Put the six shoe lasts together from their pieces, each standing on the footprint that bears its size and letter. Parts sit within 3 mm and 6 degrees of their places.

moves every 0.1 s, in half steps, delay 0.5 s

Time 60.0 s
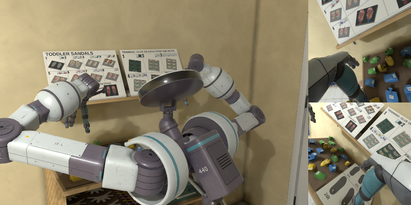C512 R531587661500600500423500564119t521486652i530630654m506630655e637608648 L408606597500600499577499436119t522514652i530370654m506370654e378580480

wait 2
L500502500
R500502500e502500498 Le502496500
hold
Re504498497 Le500492498
Re504498497 Le500490498
Re503496495 Le503488493
Re503496495 L500502500e501488496
Re505496495 Le501486496
Re505496493 Le501484494
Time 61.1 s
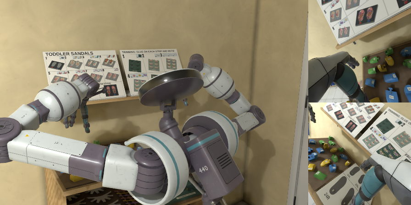C512 R531587661500600500423500564119t521486652i530630654m506630655e637608648 L408606597500600499577499436119t522514652i530370654m506370654e378579480

Re505496493 Le501484494
Re505494493 Le501480494
Re505498493 Le501484494
Re504496491 Le501482494
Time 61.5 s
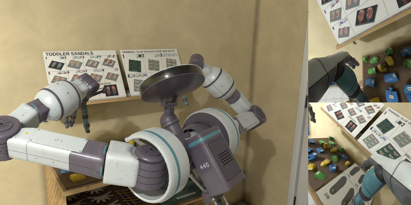C512 R531587661500600500423500564119t521486652i530630654m506630655e638607647 L408606596500600499577499436119t522514652i530370654m506370654e378577479

Re504496489 L500502500e503478493
R500502500e506494487 Le501474494
Re506496487 Le503474493
Re506496487 Le503478493
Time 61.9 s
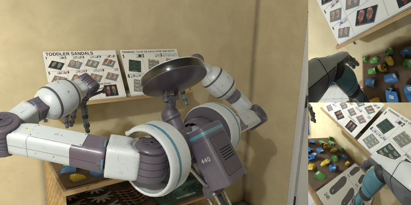C512 R531587661500600500423500564119t521486652i530630654m506630655e639606645 L408606597500600499577499436119t522514652i530370654m506370654e379574478

Re504496487 L498502500e503478493
Re504494487 Le503476493
Re504494487 Le503478495
Re504494487 Le503480495
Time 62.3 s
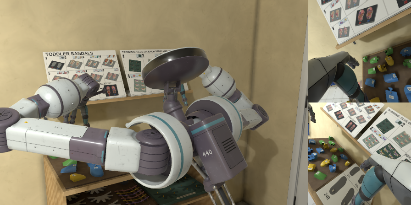C512 R531587661500600500423500564119t521486652i530630654m506630655e640605643 L408606597500600499577499436119t522514652i530370654m506370654e379569476

Re503494485 Le503478495
Re503494483 Le505476495
Re504492481 Le505472495
Re504492481 L500502500e505472495
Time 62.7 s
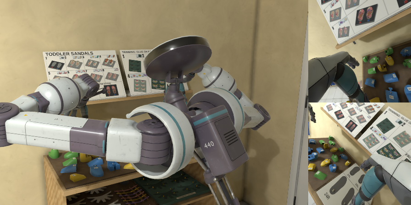C512 R531587661500600500423500564119t521486652i530630654m506630655e641604641 L408606597500600499577499436119t522514652i530370654m506370654e380564475

Re504492481 Le507472495
Re504490479 Le507472496
Re506488476 Le509470496
Re506488476 Le511468496
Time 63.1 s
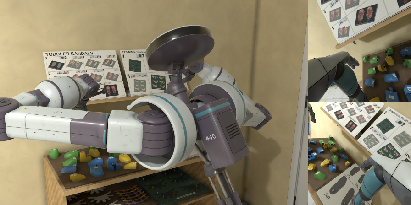C512 R531587661500600500423500564119t521486652i530630654m506630655e641603638 L408606597500600499577499436119t522514652i530370654m506370654e380560474

R500500500e506488476 L500500500e511466494
Re507486476 Le513466495
Re507484474 Le513466495
Re507484474 Le515464495
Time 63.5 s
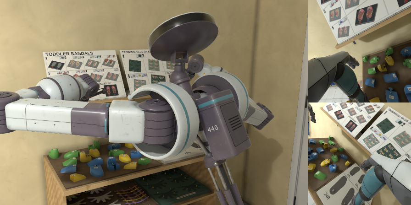C512 R531587661500600500423500564119t521486652i530630654m506630655e642601634 L408607597500600499577499436119t522514652i530370654m506370654e382554473

R500498500e507484474 Le517462495
Re507484474 L500498500e519460494
Re506486476 Le520466496
Re504488481 Le518474496
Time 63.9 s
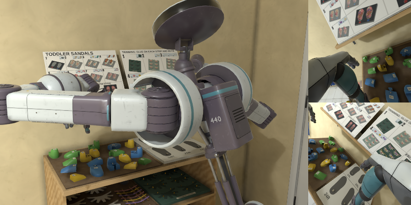C512 R531587661500600500423500564119t521486652i530630654m506630655e644598629 L408606597500600499577499436119t522514652i530370654m506370654e384547473

R502500500e505490485 Le514480497
Re504492489 L500496500e511480496
R500496500e502492491 Le511482496
Re501494494 L500494500
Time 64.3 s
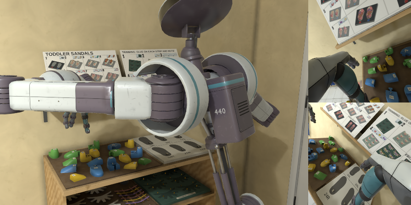C512 R531587661500600500423500564119t521486652i530630654m506630655e645594624 L408606597500600499577499436119t522514652i530370654m506370654e388539472

hold
R500498500e501498496 Le506494499
Re502498498
hold
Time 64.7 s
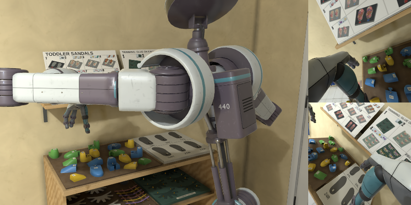C512 R531588661500600500423500564119t521486652i530630654m506630655e646592620 L408607597500600499577499436119t522514652i530370654m506370654e391534471

hold
hold
hold
hold
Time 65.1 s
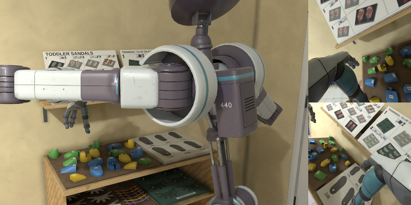C512 R531588660501600500423501564119t521486652i530630654m506630655e646591619 L408607596501600498577498436119t522514652i530370654m506370654e392533471

L505478493
L507454486
L511422482e500460480
L510404480e500448480
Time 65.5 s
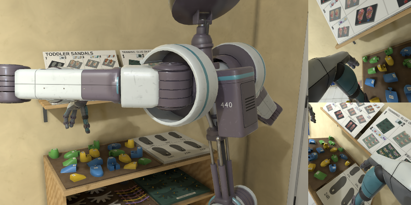C512 R531587661500600500423500564119t521486652i530630654m506630655e646591619 L408606597500600499577499436119t522514652i530370654m506370654e393532471

L509388484e502440481
L509386486e503442485
L508382488e506442487
L508384488e506444489
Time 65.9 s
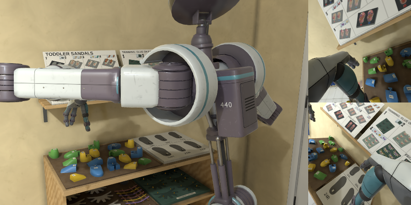C512 R531587661500600500423500564119t521486652i530630654m506630655e646591619 L409602595500600499577499436119t522514652i530370654m506370654e393530469

L507384486e508444488
L507384486e510444490
L508386488e511446492
L506398489e511452496
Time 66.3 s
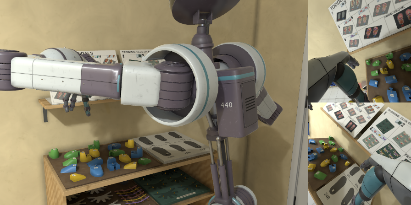C512 R531587661500600500423500564119t521486652i530630654m506630655e646591619 L411581592500600500577500436119t522514652i530370654m506370654e393519465

L505424493e508466498
L503446495e506474499
L502474498
hold
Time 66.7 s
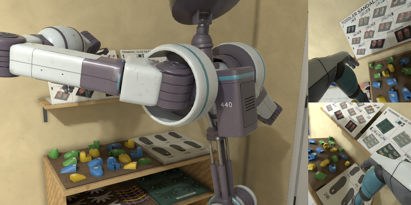C512 R531587661500600500423500564119t521486652i530630654m506630655e646591619 L412557589500600500577500436119t522514652i530370654m506370654e394508463

hold
hold
R518514496
R539534492
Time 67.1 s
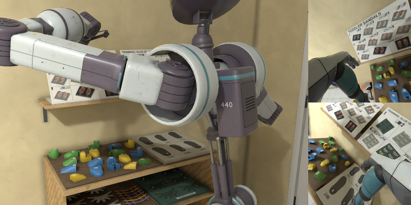C512 R531587661500600500423500564119t521486652i530630654m506630655e646591619 L413541587500600499577499436119t522514652i530370654m506370654e396500462

R569558486
R586568483
R586568483
R573560486e529548400
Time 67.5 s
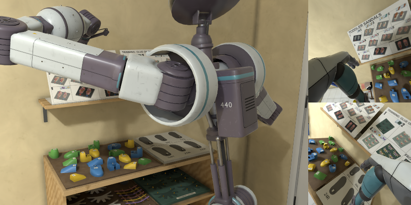C512 R531587661500600500423500564119t521486652i530630654m506630655e646591619 L413540587500600499577499436119t522514652i530370654m506370654e396500462

R561554488e534526414
R557550489e561482427
R553546489e586438442
R553542487e592416449
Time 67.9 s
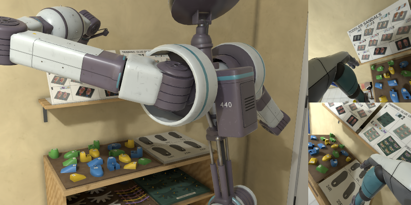C512 R543597658500600500423500564119t521486652i530630654m506630655e653602603 L413540587500600499577499436119t522514652i530370654m506370654e396500462

R551542488e586410452
R545536491e572412461
R528526496503500505500e555424469
R475480517516496527500e533446483
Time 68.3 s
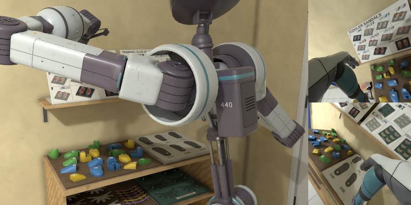C512 R557609656500600500423500564119t521486652i530630654m506630655e662607584 L413540587500600499577499436119t522514652i530370654m506370654e396500462

R422430540531494551500e519468494
R403396546537492564500e511472506
R410380538540490567500e511478502
R424362527542490569500e512476500
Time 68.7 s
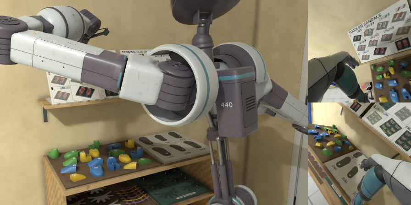C512 R568617653500600500423500564119t521486652i530630654m506630655e679589575 L414539587500600499577499436119t522514652i530370654m506370654e396500462

R442356518543492571500e511468504
R460348506541492571500e515464503
R476346494541492571500e502500498
R496344482540492569500e482556481
